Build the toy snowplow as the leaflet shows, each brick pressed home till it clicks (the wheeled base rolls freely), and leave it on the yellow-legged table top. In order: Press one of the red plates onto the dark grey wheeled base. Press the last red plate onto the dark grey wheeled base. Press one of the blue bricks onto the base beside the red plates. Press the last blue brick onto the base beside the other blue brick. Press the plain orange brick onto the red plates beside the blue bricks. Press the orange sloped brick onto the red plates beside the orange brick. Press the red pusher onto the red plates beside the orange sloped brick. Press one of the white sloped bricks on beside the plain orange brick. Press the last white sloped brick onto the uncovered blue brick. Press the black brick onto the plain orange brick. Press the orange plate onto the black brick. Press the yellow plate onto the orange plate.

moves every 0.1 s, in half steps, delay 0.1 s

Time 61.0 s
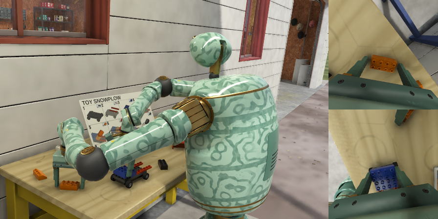C515 R470638522490598486421501561063e503563594 L425648510500600500400500499083e459593446

R501516502500498500500
R501524502
R501528502503500500500 L500500500
R501526502
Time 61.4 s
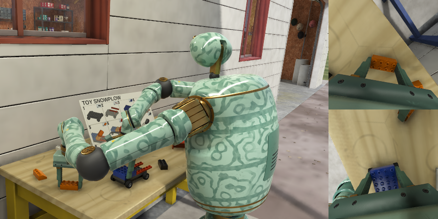C515 R470640522490598485420501560064e503565594 L425648510499600500400499499063e459593445

hold
hold
hold
hold
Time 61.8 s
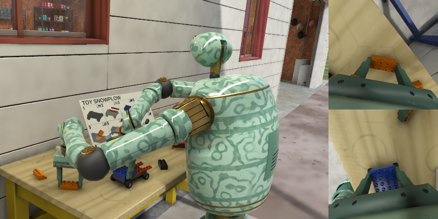C515 R470640522489598486420500560063e503565594 L425648510500600500400500499063e459593446

hold
L497500500
L496500498
hold
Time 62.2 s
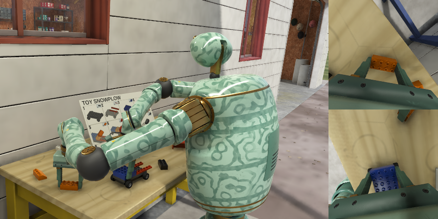C515 R470640522489598486420500560063e503565594 L425648510499600500400500499063e459593446

hold
hold
R501512502
R501502502500500500510
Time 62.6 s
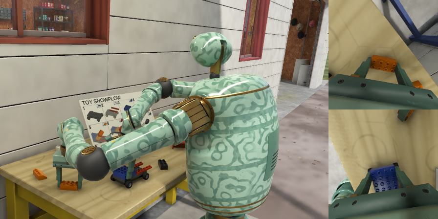C515 R470640522489598486420500560063e503565594 L425648510499600500400499499063e459593446

R500500500500500500504
R502496499500500500507
R502484499 L501488502
R503466500 L504474502
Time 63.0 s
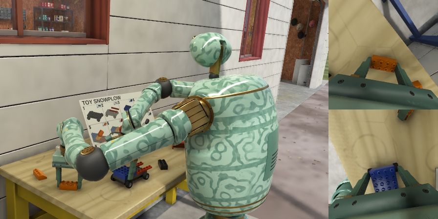C515 R470640522489598486420499560080e503565594 L424648510500600500400500499063e458593445

R505436506500496500500 L509448505500506500500
R513414515500492500530 L522432511500512500500
R530414543500488500500 L553434526500520500500
R548432574502484499500 L583450541499528498500
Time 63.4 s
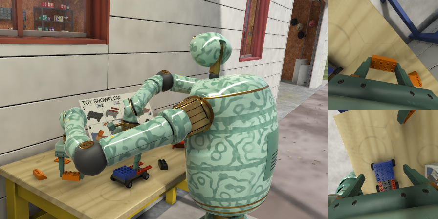C515 R471626525489598486418499557110e504557597 L427637511499600500400499505063e457589445

R560464598500482497500 L599470551499534498500
R568490607500480497500 L604482554500536497500
R569506609500480497500 L607488554500536497500e483512542
R569510609500480497500 L607490554500536500500
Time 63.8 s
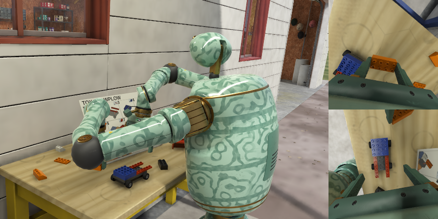C515 R484619545491598484411499546110e511551617 L448631521500600500404500528063e455587449

R570512610500478497500 L607492554500536500500
R570512610502478499500 L606490553499534498500
R572512609502478499500 L603494552500532497500
R572510609500478497500 L594500547500528497500
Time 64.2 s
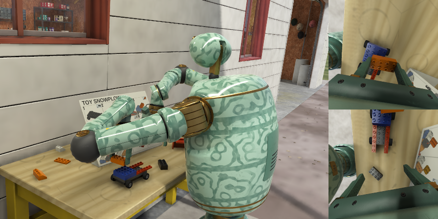C515 R497621567493598483405499532110e526554640 L470629532499600500414500551063e450588462

R570510610500478497500 L566516533500518497500e502524558
R570510610500478497500 L535530518
R571512608500480497500 L514532504
R571512608502480499500 L506524501
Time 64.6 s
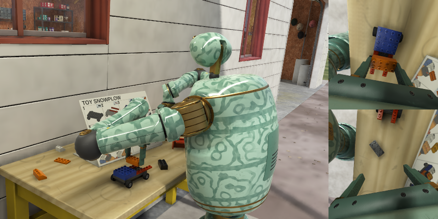C515 R512623590496598482401499517110e551558658 L481633538501600500420501560063e450591474

R571512608502480499500
R571510608500480497500
R567514606500482497500
R563518598502484499500
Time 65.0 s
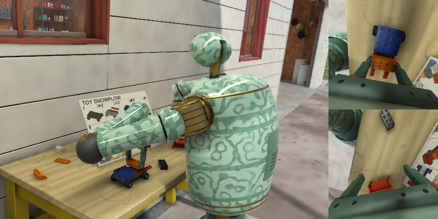C515 R526625613499598482400499503110e582563664 L482635538501600500420500560063e451594474

R548530574502490499500
R530540545502494499500
R514536520
R505526506
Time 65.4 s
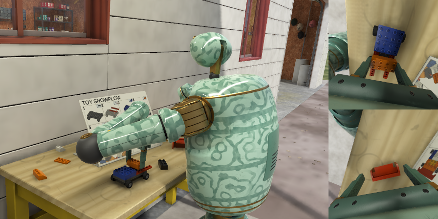C515 R534632626500598482400499496110e600567662 L481635538501600500420500560063e451594474

R501512502502500499500
R500504500
hold
hold
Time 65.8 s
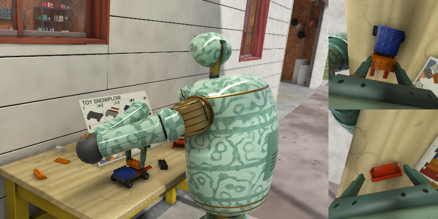C515 R534634627501598483400500496110e600567662 L481635538501600500420500560063e451594474

hold
hold
hold
L502500499
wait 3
R498508501 L498504494500502503500
R496520501500498500500 L494506489
R496532501500496500500 L497506490
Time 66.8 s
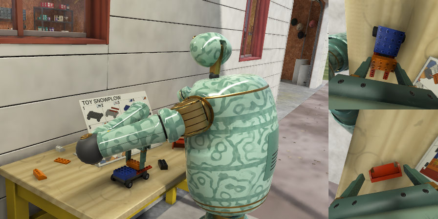C515 R534635627501599483400500495110e600568662 L481636537500600500421500561063e451594473

R498538501 L498504494
R500532500500498500500
R500520500
R500508500
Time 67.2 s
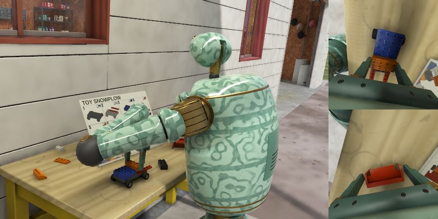C515 R533642627501598483400500493110e598570662 L481637536499600500421500561063e451595472

hold
hold
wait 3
R502500499500500500473 L497506497
L496516495
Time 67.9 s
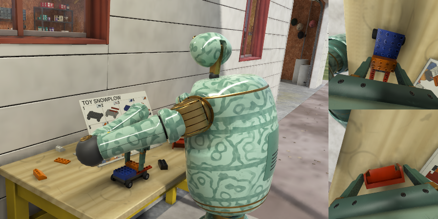C515 R533643627501598483400500493110e597570662 L481637536499600500421500561063e451595472

L499522498
L503524500
L503524500
hold
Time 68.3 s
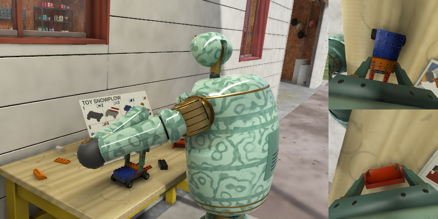C515 R534643627501598483400500493095e597570662 L481639536499600501421499561063e452597471

hold
hold
hold
R496500501
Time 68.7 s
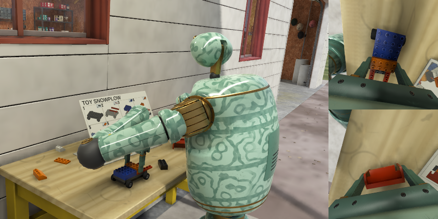C515 R533643627501598483400500493095e597570662 L480639536498600501421498561063e452597471

hold
R496500501
hold
hold
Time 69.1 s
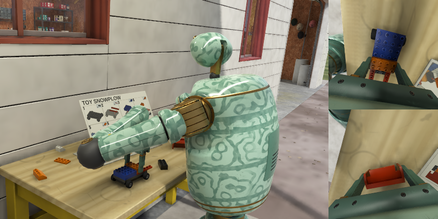C515 R533643627501598483400500493095e597570662 L480639536499600501421499561063e452597471

hold
L500512497
L502502499500500500510
L502500499500500500504
hold
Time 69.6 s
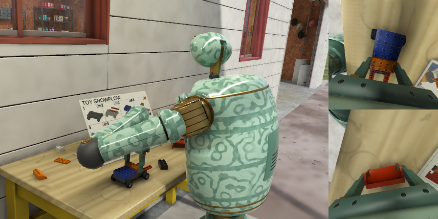C515 R533643627501598483400500493095e597570662 L480639536499600501421499561072e452597471

hold
L500496500500500500513
L501484502
L498466501
